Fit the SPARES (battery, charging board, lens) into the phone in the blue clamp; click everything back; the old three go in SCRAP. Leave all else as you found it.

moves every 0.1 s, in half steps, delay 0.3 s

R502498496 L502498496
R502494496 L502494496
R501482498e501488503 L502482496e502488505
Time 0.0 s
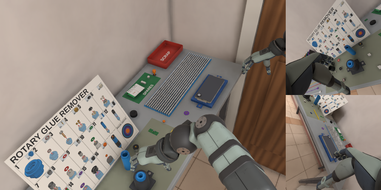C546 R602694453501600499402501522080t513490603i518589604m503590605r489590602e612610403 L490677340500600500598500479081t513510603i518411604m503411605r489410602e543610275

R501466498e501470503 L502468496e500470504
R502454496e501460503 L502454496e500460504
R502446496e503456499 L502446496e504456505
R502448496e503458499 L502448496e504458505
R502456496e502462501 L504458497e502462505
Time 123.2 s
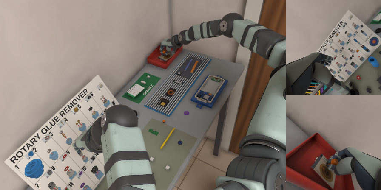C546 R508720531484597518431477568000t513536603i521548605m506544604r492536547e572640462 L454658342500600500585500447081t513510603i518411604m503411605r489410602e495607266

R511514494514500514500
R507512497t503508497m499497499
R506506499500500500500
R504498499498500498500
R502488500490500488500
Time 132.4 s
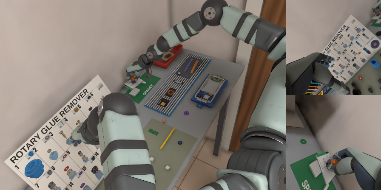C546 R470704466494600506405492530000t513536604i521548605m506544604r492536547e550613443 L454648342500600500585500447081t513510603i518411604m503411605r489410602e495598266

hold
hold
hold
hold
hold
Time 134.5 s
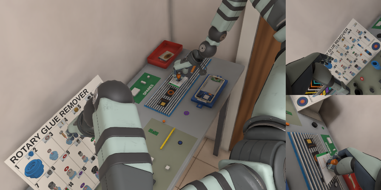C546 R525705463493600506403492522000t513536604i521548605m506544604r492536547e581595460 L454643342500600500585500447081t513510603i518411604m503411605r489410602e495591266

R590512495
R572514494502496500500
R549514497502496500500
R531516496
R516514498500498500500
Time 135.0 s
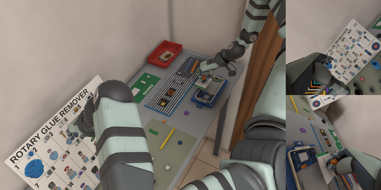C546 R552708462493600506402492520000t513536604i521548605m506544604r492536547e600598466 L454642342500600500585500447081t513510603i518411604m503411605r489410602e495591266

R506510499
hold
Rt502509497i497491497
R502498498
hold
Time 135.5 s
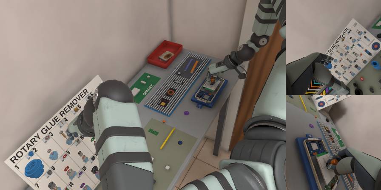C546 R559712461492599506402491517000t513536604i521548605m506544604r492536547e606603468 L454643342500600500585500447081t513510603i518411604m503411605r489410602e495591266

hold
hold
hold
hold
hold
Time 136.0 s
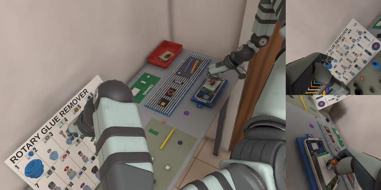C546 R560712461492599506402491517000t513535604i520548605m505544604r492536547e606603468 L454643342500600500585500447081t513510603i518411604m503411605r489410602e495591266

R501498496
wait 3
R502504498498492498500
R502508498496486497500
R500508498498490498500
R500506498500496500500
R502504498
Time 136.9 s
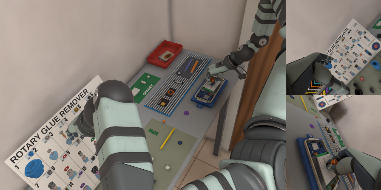C546 R560713461493600506401492515000t513535604i520548605m505544604r492536547e605603468 L454643342500600500585500447081t513510603i518411604m503411605r489410602e495591266

R502504498
R502504500
R502504500e508510501
R502504500
Rt502510496
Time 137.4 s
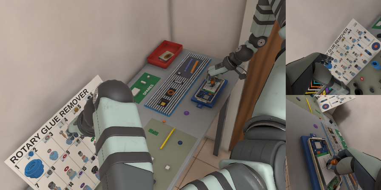C546 R559715461493600504401493510000t513535604i520548605m505544604r492536547e605605468 L454643342500600500585500447081t513510603i518411604m503411605r489410602e495591266

hold
hold
hold
R502498498
R502494498
R502494500
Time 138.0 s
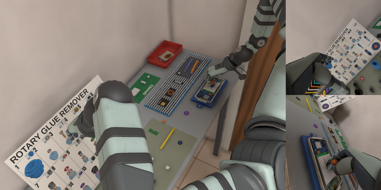C546 R559715461493600504401492510000t513535604i520547605m505544604r492536547e606605468 L454643342500600500585500447081t513510603i518411604m503411605r489410602e495591266

R504496501
hold
R502500498
R500504500
R502504500
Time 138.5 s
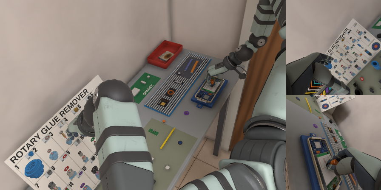C546 R560715461493600504401493510000t513535604i520547605m505543604r492536547e606604468 L454643342500600500585500447081t513510603i518411604m503411605r489410602e495591266

R502504498
hold
hold
hold
hold
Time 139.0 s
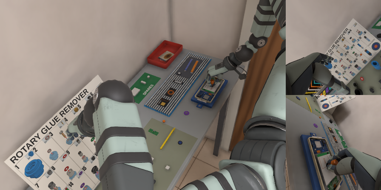C546 R560715461493600504401492510000t513535604i520547605m505543604r492536547e606605468 L454643342500600500585500447081t513510603i518411604m503411605r489410602e495591266

R504506501
R504508501
R506510501
R506514503
R506516503
Rt502513495i499494498m499496498
hold
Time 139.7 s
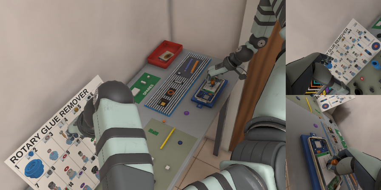C546 R560716461492600504401492510000t513535604i520547605m505543604r492536547e606606468 L454643342500600500585500447081t513510603i518411604m503411605r489410602e495591266

hold
R508510499503500510500
R512506498506500525500
R514506498507500533500
R514506500507500533500
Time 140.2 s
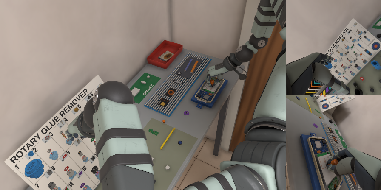C546 R560716461492600504401492510000t512535604i520547605m504542604r492536547e606606468 L454643342500600500585500447081t513510603i518411604m503411605r489410602e494591267

R512506500508500531500
R512508500508500529500t502510496i498491497
R512510502505500519500
R511514506
R509520505
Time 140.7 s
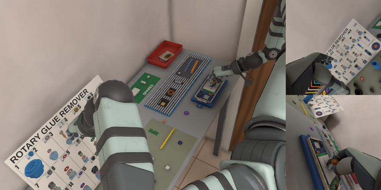C546 R560716461465593509407464509000t512537603i520549606m504543604r492536547e623620468 L454642342500600500585500447081t513510603i518411604m503411605r489410602e495591266

R509524505
R511524508
R509524507
R509524507
hold
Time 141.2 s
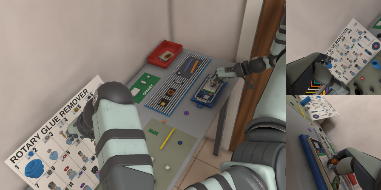C546 R561716461456589512411455508000t513538603i520550606m504544603r492536547e628627467 L454643341500600500585500447081t513510603i518411604m503411605r489410602e494591267

hold
R507514505e507506497
R504506503
R502498502
R502490500t501509496i498490496m500496499
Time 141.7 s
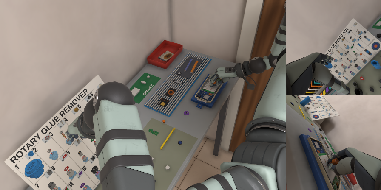C546 R561716461455589511411454508000t513539602i521551606m504545603r492536547e628627466 L454643341500600500585500447081t513510603i518411604m503411605r489410602e494591267

R502486498500500500500
R501486496500500500500
R497484493496500487500t502511496i498493498
R493480495494500475500
R490480501494500469500
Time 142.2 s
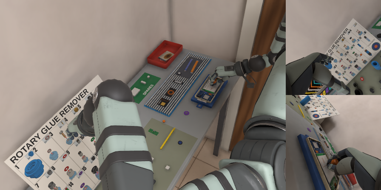C546 R561715461457590511410456508000t513537603i521549606m504542603r492536547e630624466 L454643343500600500585500447081t513510603i518411604m503411605r489410602e495591267

R490482501495500467500
R492484499495500467500
R494488499494500469500
R498492500497500481500
R500496498499500494500
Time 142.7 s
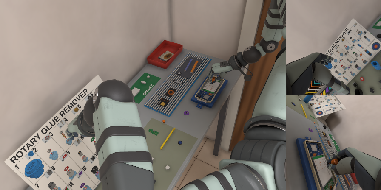C546 R560711461475597507404475510000t513537603i520549606m504543603r492536547e613607468 L454642342500600500585500447081t513510603i518411604m503411605r489410602e495591267

hold
hold
hold
hold
R491496491
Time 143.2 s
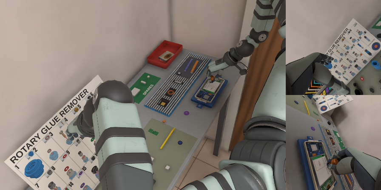C546 R560709461494600505401493510000t513537603i520549606m504543603r492536547e603598466 L454643342500600500585500447081t513510603i518411604m503411605r489410602e495591266

R478494483498500500500
R464496473496502499500
R451498463
R436498452t501511495
R427498447498502502500
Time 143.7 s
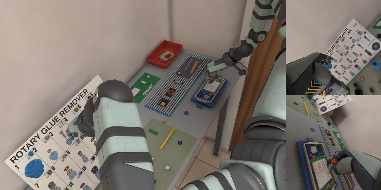C546 R557709460493600504401493510000t513537603i520549606m504543603r492536547e601598466 L454642342500600500585500447081t513510603i518411604m503411605r489410602e495591266

R425504445
R427510445496500499500
R436520452
R449530462498502500500
R468536473498502502500
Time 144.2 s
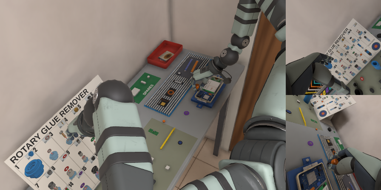C546 R540709447494600502401493512000t513537603i520549606m504543603r492536547e585599464 L454643342500600500585500447081t513510603i518411604m503411605r489410602e495591266

R484536486
R495528495
R500520500500500500500
R502514500
R502512500
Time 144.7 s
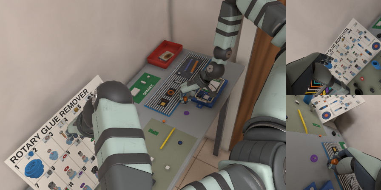C546 R527717438494600500401494513000t513537603i520549606m504543603r492536547e570607459 L453643342500600500585500447081t513510603i518411604m503411605r489410602e495591266

R502508500
R504506499
Rt501512495i499494498
R504506501
hold
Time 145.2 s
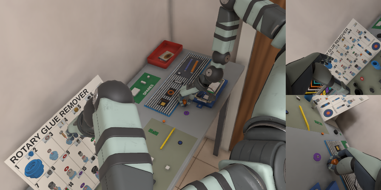C546 R527721438494600500401494513000t513537603i520549606m504543603r492536547e568611459 L454643342500600500585500447081t513510603i518411604m503411605r489410602e495591266

hold
R502500498t501506498i499497499m500499500
R500498498t500499500i499500500m500499500
R500496498i500501500m500501500
R500494498i500501500m500501500
hold
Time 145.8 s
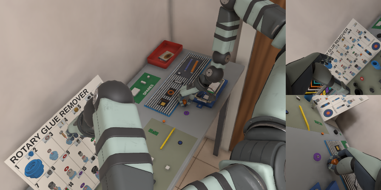C546 R527721438494600500401494513000t512537603i520549606m504543603r492536547e568611459 L454643342500600500585500447081t513510603i518411604m503411605r489410602e495591266

Rt500501500m500501500
Rt500497500i500504500m500505500
Rt500490500i500508500m500511501r500499503
R502496498t500485500i500509499m501515501r500498505
Rt500489501i500505500m501515501r500498506
Ri499500500m501506501r500499505
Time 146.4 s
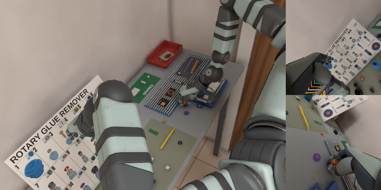C546 R527721438494600500401494513001t512535604i520551606m504544603r492536547e568610459 L454643342500600500585500447081t513510603i518411604m503411605r489410602e495591266

Rm501500500r500500504
Rm500497501
hold
R502498500
R502496498m500499500
